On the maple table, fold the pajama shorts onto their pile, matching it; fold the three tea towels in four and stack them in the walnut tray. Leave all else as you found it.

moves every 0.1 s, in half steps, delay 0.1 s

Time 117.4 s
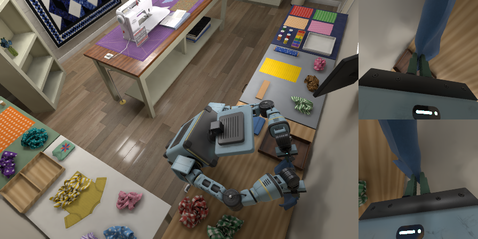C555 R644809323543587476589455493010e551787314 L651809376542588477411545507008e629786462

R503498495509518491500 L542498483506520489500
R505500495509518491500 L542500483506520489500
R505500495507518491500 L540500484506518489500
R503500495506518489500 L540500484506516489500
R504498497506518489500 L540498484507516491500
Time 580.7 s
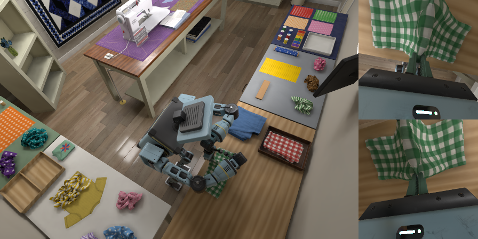C555 R563859386481598511551500586004e506815344 L536859402523596487450500414011e572800469

R504446499e499456504 L506446499500502498500
R504452497e499456506 L506450501500502498500
R508448497498502498500e500460510 L510448500497502496500
R508450497498504498500e498458511 L512450500500504498500e500486510
R511448494500508498500e496452511 L514448500500508498500e496476515
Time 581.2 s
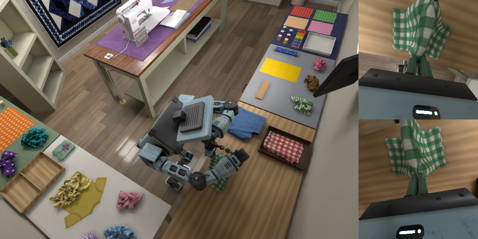C555 R565843386483598510553500585004e506802346 L538843402524596485448500415011e571792472

R513450492499510496500e498456512 L518450501499510496500
R515448492499512496500e500470514 L521448503497510496500
R517446489499512496500e501472516 L525448502497512496500
R517454489499514496500 L527452502499514496500
R517458489497516496500 L529456502499514494500
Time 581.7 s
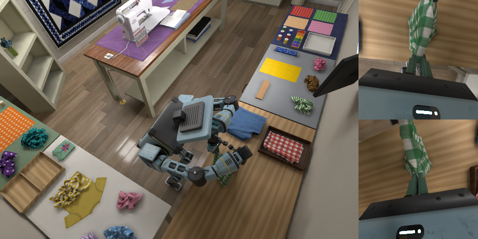C555 R569831383487598511561499580004e505794349 L543831403525595482440501420011e571786477

R517462489497516496500 L527462502499516494500
R515466490499516494500 L527468502499516494500
R513472490499518494500 L529474502499516496500
R512476488499520494500 L530478499501518494500
R512480488499522494500 L533480501501520494500
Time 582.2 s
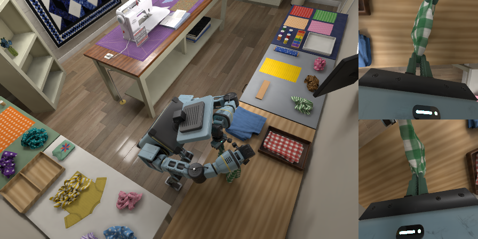C555 R572821380493599512572497569004e505789352 L551822403526594477428503430011e571785482

R512480488501524492500 L533480503499522494500
R510480486501526492500 L535480503499524494500
R508482485501526492500 L537482502501526492500
R508484485501528492500 L536484500501526492500
R510484484503530491500 L536484500501526492500
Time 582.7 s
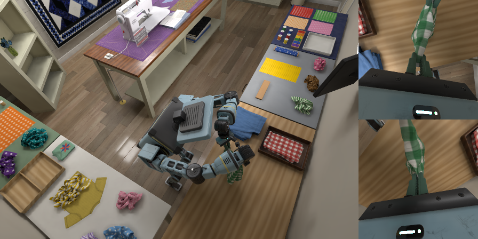C555 R575816377503599512586491550004e503786351 L560816404526592472415508448011e573786488

R510486484503530491500 L536486498500528490500
R507486483502530489500 L536488498500528490500e503502518
R506488485502530489500 L536488496502528489500
R508490485503528491500 L536488494502528489500
R508494485503528491500 L535492490502526489500
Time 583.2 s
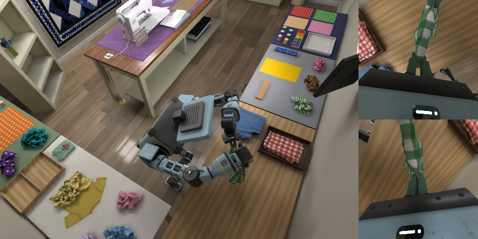C555 R577813372516598512595482524004e499784346 L570813403526590466406517472011e574788492

R508494487503528491500 L535494490502524489500
R506494487504528489500 L532494487502524489500
R506494487504528489500 L534494484504524487500
R508496485502530489500 L536496482504526487500
R508496487502530488500 L539496480504528487500
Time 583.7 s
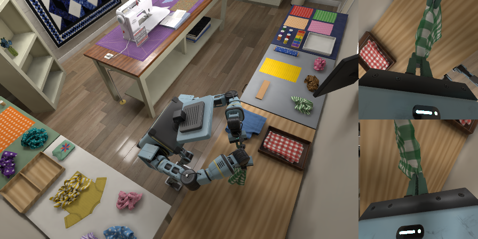C555 R580811368528596508596472495004e495783340 L580811399527589462404528498011e575790491

R508494487504530485500 L541496479504528485500
R508494487506532485500 L541494479506528485500
R508496487506532485500 L541496479506528485500
R506496489506528485500 L541496479506526485500e498500486
R506496489506526485500 L537498480504524485500e496494488
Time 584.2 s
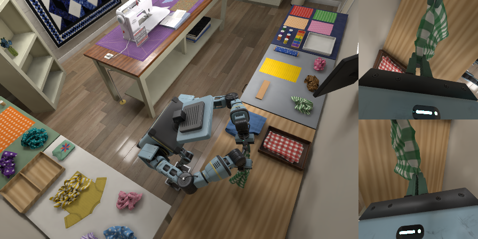C555 R582810365541591502587461469004e491783336 L590810394528587460410538522011e575791488

R506496489506524485500 L534496482504522487500e497498484
R505498491506520489500 L530496485504518489500e498502486
R503496493507516491500 L524498488503516491500
R503498493505512493500 L517500491501512494500
R502498498501508494500 L511498494501506496500
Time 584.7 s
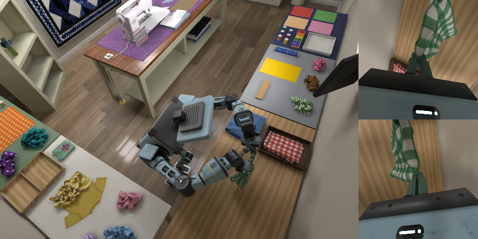C555 R583809362552586498574454450004e487783332 L599809389529586457421546539011e574791484

hold
hold
L500500500500500500500
hold
hold
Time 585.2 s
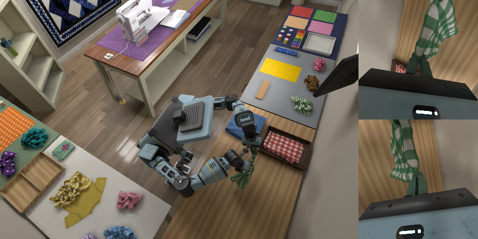C555 R583809362553585497573453449004e486783332 L599809389529586458421547540011e574791483

hold
hold
hold
hold
hold
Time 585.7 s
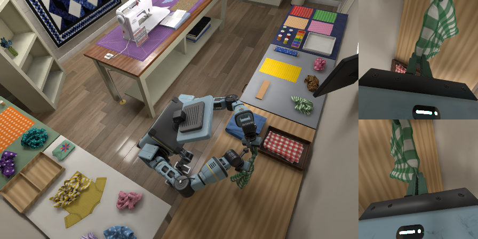C555 R583809362553585497573453450004e486783332 L599809389529586458421547540011e574791483

hold
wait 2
L500504498498502502500
L497510496495502507500
L497518496492504513500
L497524494489506518500
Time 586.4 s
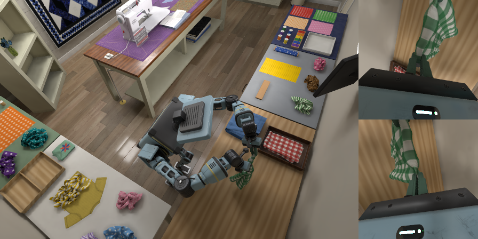C555 R583809362553585497573453450004e486783332 L599811388525586455420545540011e574792484

L497528492485506521500
L497530492485506521500
L495528493487508520500
L495524493487506518500
L497520494490504514500
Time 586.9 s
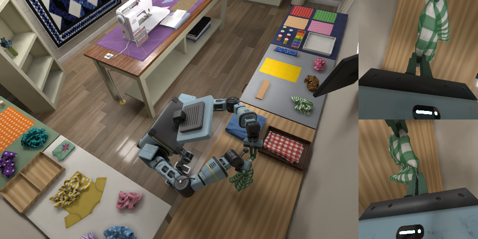C555 R583809362553585497573453450004e486783332 L598818387506583444415534541011e577802486

L499512496493504509507
L500506498497502505500
L498502500498500500513
hold
L500500500500500500500
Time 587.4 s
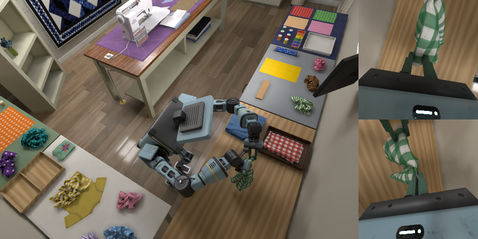C555 R583809362553585497573453450004e486783332 L597820386501580440414532541025e578806488

hold
L500500500500500500511
hold
hold
L500496502
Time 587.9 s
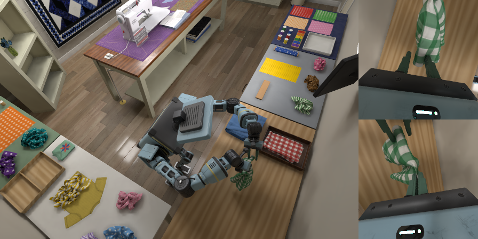C555 R583809362553585497573453450004e486783332 L597820386501580440414531541036e578806488

L501490506500500500505
L500482512
L501476518
L499474520
L500472522
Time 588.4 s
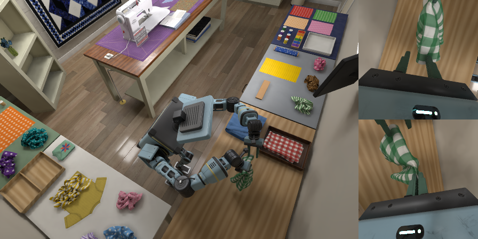C555 R583809362553585497573453450004e486783332 L598816389501580440414532541041e578805489

L499472520e498482514
L499474518500500500503e498480512
L500482514
L500490510
L501492504
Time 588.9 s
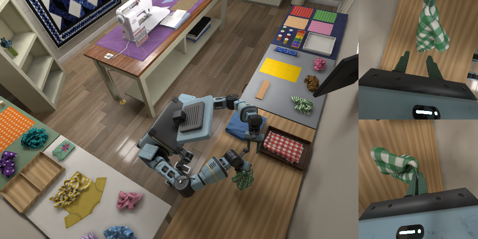C555 R583809362553585497573453450004e486783332 L598810394501580440414532541044e578801493

hold
L500500500
hold
hold
hold
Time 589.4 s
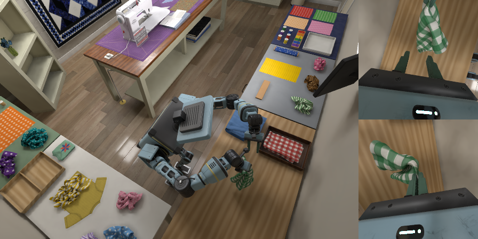C555 R583809362553585497573453450004e486783332 L598809394501580440414532541044e578801493

hold
hold
hold
hold
hold
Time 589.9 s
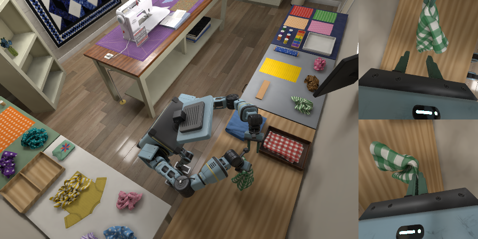C555 R583809362553585497573453450004e486783332 L598809394501580440414532541044e578801493

hold
hold
hold
hold
hold
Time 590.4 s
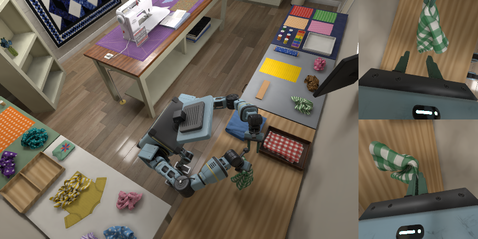C555 R583809362553585497573453450004e486783332 L598809394501580440414532541044e578801493

hold
hold
hold
hold
hold
R498496500 L501500508498498500500
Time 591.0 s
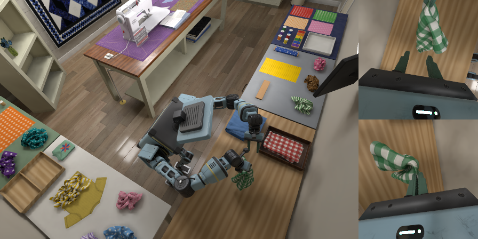C555 R583809362553585497573453450004e486783332 L598809394501580440414532541044e578801493

R496490503 L503500520496494501500
R495482505502500498500 L507500533490490502500
R493476507499500496500 L509500545484488503503
R489468508499500494500 L509502555482486503500
R487462510499500494500 L507502558481484505500
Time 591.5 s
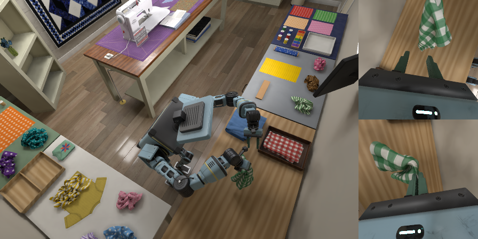C555 R582805363554584497572452450004e485782332 L599809402505574433411534531047e578804502

R485456510499502492500 L507502556477484506500
R484452513499502492500 L504504552477484506500
R482450515499500492500 L498502541477486508500e481524574
R480446515501500492500 L491502530477488508500
R480444513500500490500 L484506517477490508500
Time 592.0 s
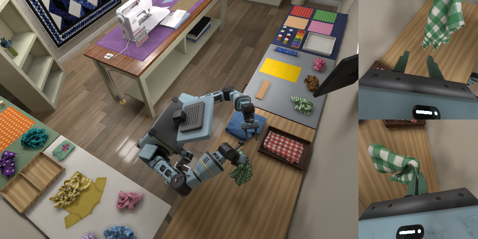C555 R577791367561579496567446449004e481775332 L600810416512558419406532509047e574813527

R480442513498500490500 L481510509477492510500
R480442515498500490500 L478514503474494512500
R480442515498500490500 L474518502472494513500
R480442515498500490500e497488507 L472520500470496515500
R480444513499500492500e499492506 L470522501470498515500
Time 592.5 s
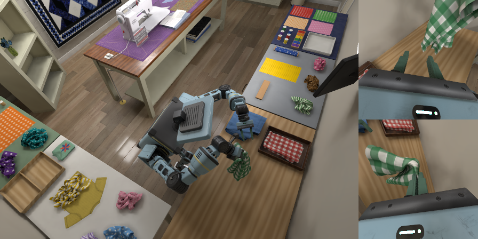C555 R572777371567574495562440450004e478771333 L594814417513540409403524496047e570819536

R484448513499500492500e497488509 L472524500470498515500
R484450513499500492500e499490508 L470524501470498515500
R484454513499500492500e503494508 L472522500472500515500
R485462510499500494500e503494508 L474522500474502514500
R489466508499502494500e501494508 L478520500478502512500
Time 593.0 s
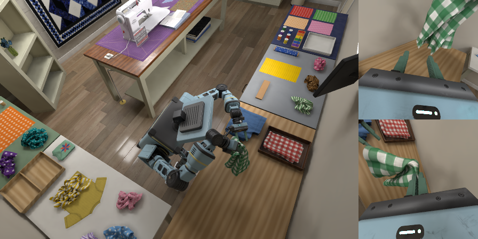C555 R567763374572569494558435451004e478768336 L586820417510514401401506491047e564828546

R491472507501502494500e503496506 L482516499483500509500
R495480505e505500503 L488510498487500506500
R496488503500500498500e507504503 L492506499492502503500
L496506499496502503500
hold
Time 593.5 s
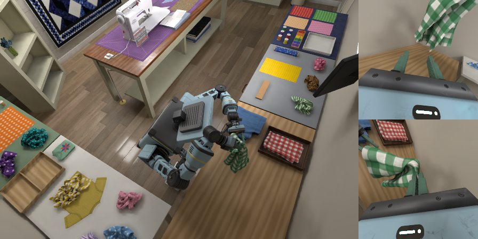C555 R566758376574567494556433451004e479768337 L583823417509504400400500491047e562831547

hold
hold
hold
hold
hold
hold
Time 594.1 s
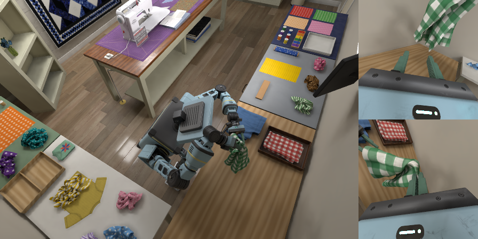C555 R566758376574567494556433451004e479768337 L583823417509503400400500491047e562831547

hold
hold
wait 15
L500500498499498494500
L501498494498498490500
L502496488497498482500
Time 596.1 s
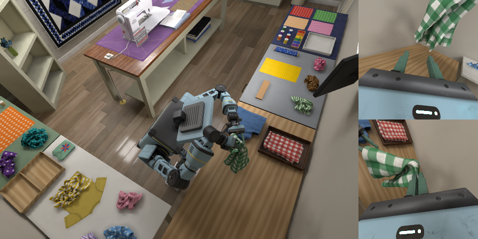C555 R565758376574567494556433451004e479768337 L583823417510503401400503490047e563831546

L503496481496498474496
L502496477497496470500
L504494473497496466494
L505492471494494464500
L507492470494494464500
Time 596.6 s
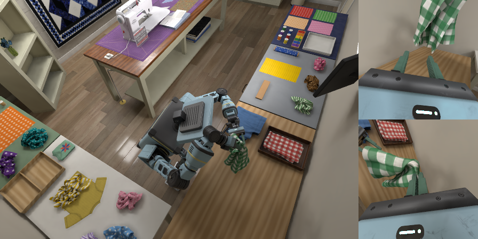C555 R565758376574567494556433451004e479768337 L584822412512498401404525488047e565838541

L507494468495494468500
L505492469498494472497
L505496471499494480500
L503494471498496486500
L503496471
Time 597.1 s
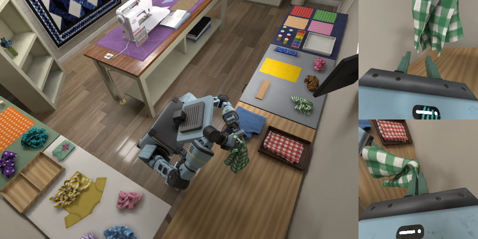C555 R565758376574567494556433451004e479768337 L585820403516491402415549482038e567847531

L505496471500500498500
L505496471
L505498469500500500496
L505498469
L505496469
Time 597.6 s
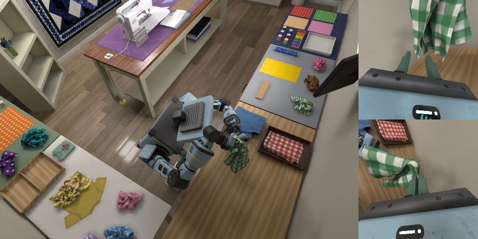C555 R565758376574567494556433451004e479768337 L587819394516490402417552481034e570850520

L504496473
L502498477
L501498484
L502498489
L501500496
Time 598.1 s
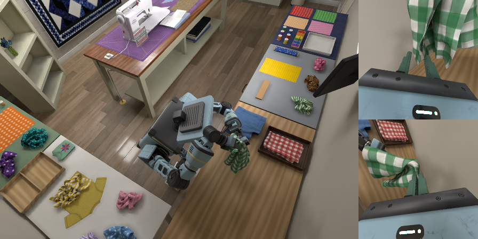C555 R565758376574567494556433451004e479768337 L587819388516490402417552481034e571850515

hold
L500500500
hold
L500500500500500500491
hold
hold
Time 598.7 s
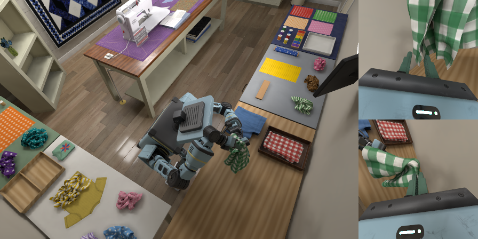C555 R565758376574567494556433451004e479768337 L588819388516490402417552481025e571850514

hold
L500500500500500500484
hold
hold
hold
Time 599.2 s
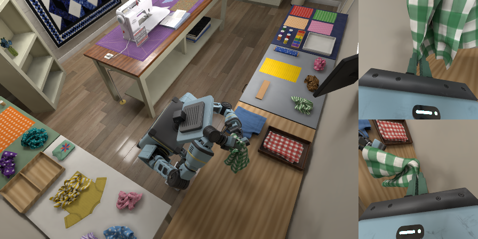C555 R565758376574567494556433451004e479768337 L588819388516490402417552481009e571850514

L500500500500500500495
hold
hold
hold
hold
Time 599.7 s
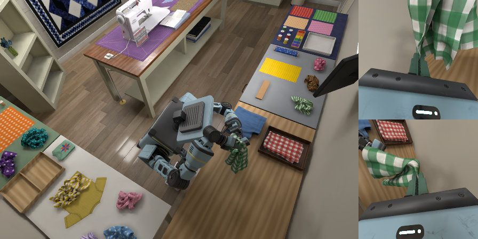C555 R565758376574567494556433451004e479768337 L588819388516490402417552481003e571850514

hold
hold
hold
hold
hold
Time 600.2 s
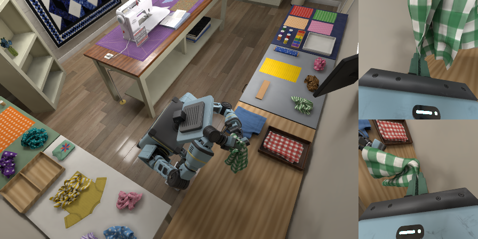C555 R565758376574567494556433451004e479768337 L588819388516490402417552481003e571850514

hold
hold
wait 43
L501492504
L504482510501498496500
L506466515505496493500
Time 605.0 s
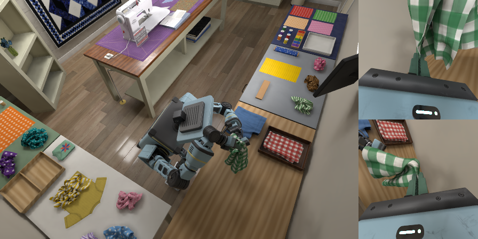C555 R566758376574567494556433451004e479768337 L588817388516490402417552481003e571849515

L507454521507496491500
L509442529506494487500
L509432531508494485500
L511424533510494484500
L511420533510492484500
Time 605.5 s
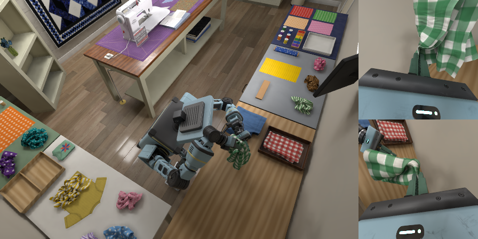C555 R566758376574566494556433451004e479768337 L590802395520494402424562481003e575834521

L509420531510492484500
L508420527509492482500e503428516
L508422523509492482500
L503426518510492484500
L500432512510492486500
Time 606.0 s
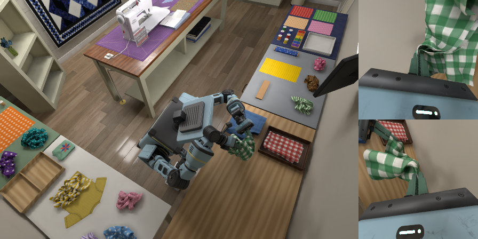C555 R565758376574566494556433451004e479768337 L592783402526498403435574481003e575819524

L499432508510492486500
L499430506510492484500
L499426506510492484500
L499424506510492484500
L499424506509492482500
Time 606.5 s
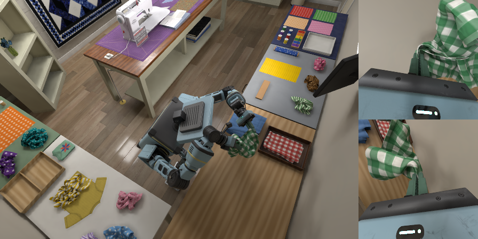C555 R565758376574566494556433451004e479768337 L592762405534504406449584485003e575803519

L499424506511492482500e491442483
L499424506511492482500
L499424506510492484500
L499430506510492484500
L499434506510492484500
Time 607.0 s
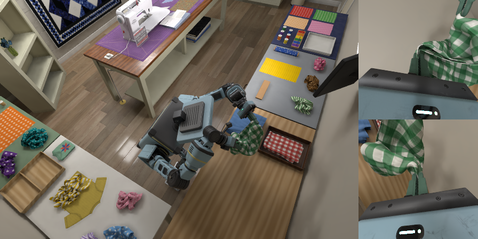C555 R565758376574566494556433451004e479768337 L592744406540507409462592490003e573791515

L499436504510492486500
L499442504510490486500
L499450504510490486500
L499458504508492489500
R500500500500500500506 L497464505506492489500
